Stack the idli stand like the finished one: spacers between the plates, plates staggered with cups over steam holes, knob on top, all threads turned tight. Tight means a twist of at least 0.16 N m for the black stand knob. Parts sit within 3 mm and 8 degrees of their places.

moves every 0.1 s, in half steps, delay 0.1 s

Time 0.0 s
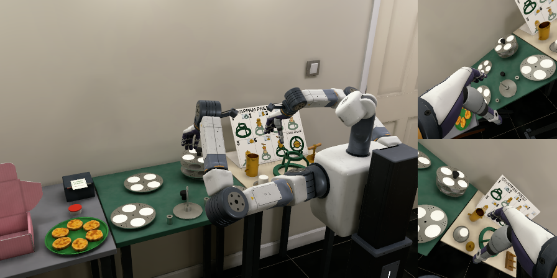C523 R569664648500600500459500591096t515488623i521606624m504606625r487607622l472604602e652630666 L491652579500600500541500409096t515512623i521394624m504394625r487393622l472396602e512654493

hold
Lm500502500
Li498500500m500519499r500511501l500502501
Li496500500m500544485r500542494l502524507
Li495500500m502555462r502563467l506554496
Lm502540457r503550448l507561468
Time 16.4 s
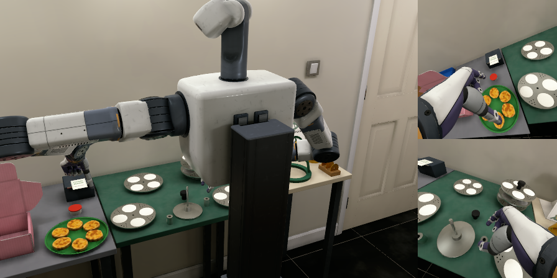C523 R497709616462591483459500591028t515517624i515577625m506544574r490540566l479539559e606650587 L393674565516598513562500421072t515512623i515394624m506456574r490460566l479461560e383591466

R500518500e497502503 L550576543504492498500
R500516500 L544584538503494497500
R499514502 L537590531503494497500
R500514500 L527592521503494497500
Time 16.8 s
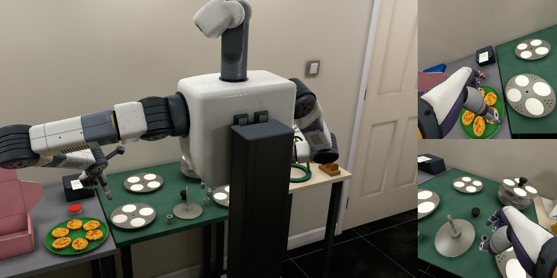C523 R497713616462591483459500591028t515517624i515577625m506544574r490540566l479539559e605650587 L403693573517597516565501424072t515512623i515394624m506456574r490460566l479461560e380605481

R501512498 L521594515503494497500
R501508498 L512588510504496498500e509552539
R500506500 L506578505e510542532
R500506500 L502562501501498498500
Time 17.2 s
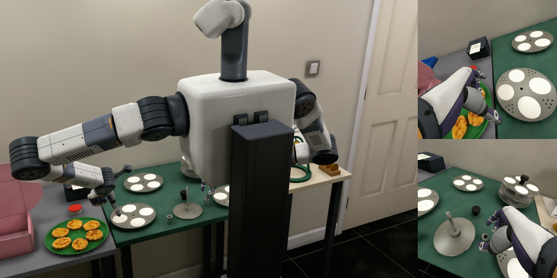C523 R497715616462591483459500591028t515517624i515577625m506544574r490540566l479539559e605651586 L406712576519597519567501426072t515512623i515394624m506456574r490460566l479461560e382616490

R500506500 L501546498
R500504500 L498528499
L500510500
hold
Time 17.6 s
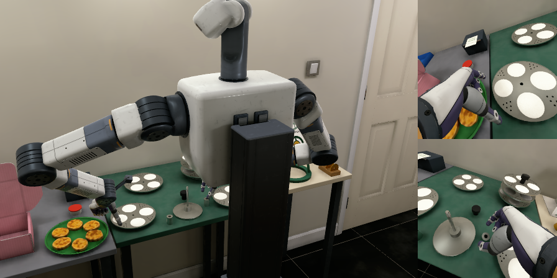C523 R497716616462591483459500591028t515517624i515577625m506544574r490540566l479539559e604651586 L406719576519596519568501427072t515512623i515394624m506456574r490460566l479461560e383621492

hold
hold
R502506501
R503512503
R503518503
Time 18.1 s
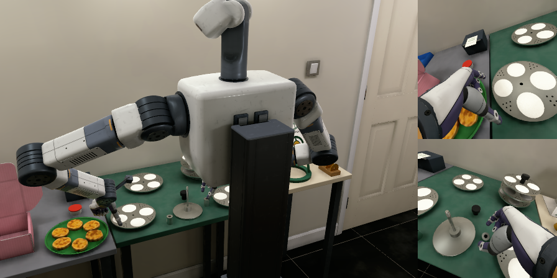C523 R497716616462591483459500591028t515517624i515577625m506544574r490540566l479539559e604651586 L406719576519596519568501427072t515512623i515394624m506456574r490460566l479461560e383621492

R504522501
R503526500
R500526500
R500522500
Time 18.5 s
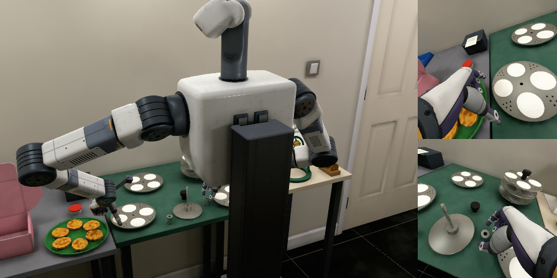C523 R497722616462591483459500591028t515517624i515577625m506544574r490540566l479539559e603653584 L406719576519596519568501427072t515512623i515394624m506456574r490460566l479461560e383621492

R500516500
hold
hold
hold
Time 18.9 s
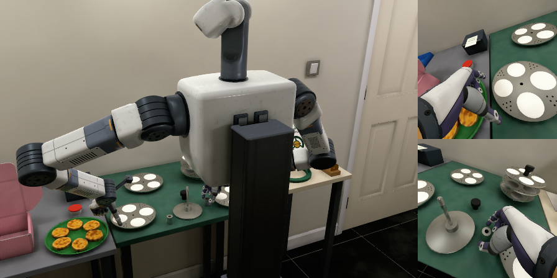C523 R497724616462591483459500591028t515517624i515577625m506544574r490540566l479539559e603654583 L406719576519596519568501427072t515512623i515394624m506456574r490460566l479461560e383621492

Rt500513500i500489500
hold
Rt500513500i501488500
Rt500502499i500497499
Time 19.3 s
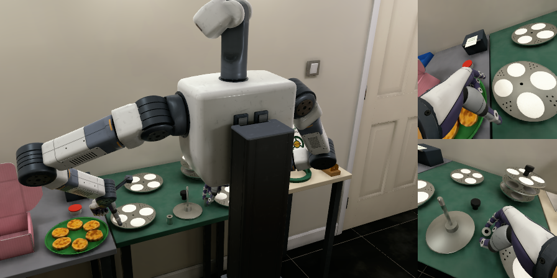C523 R497724616462591483459500591011t515529625i515566625m506543574r490540566l479539559e603654583 L406719576519596519568501427072t515512623i515394624m506456574r490460566l479461560e383621492

Rt500506498i501493498m500500498r500500498l500500499
Rt501509497i501491497m500500497r500500497l500500497
R500498500t500505499i500496499m500500497r500500497
R502494501i500499500m500500497r500500497l501500497
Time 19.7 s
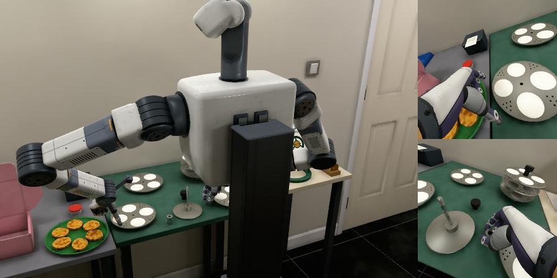C523 R497724616462591483459500591000t516536623i516559623m506543571r490540564l479539557e603654583 L406719576519596519568501427072t515512623i515394624m506456574r490460566l479461560e383621492

R506494505t500501500i500500501m500500497r500500497
R512494508t499498502i499502502m500500504r500500503l500500503
R515498510i499501502
R515502510t500501500i500499500m500500503
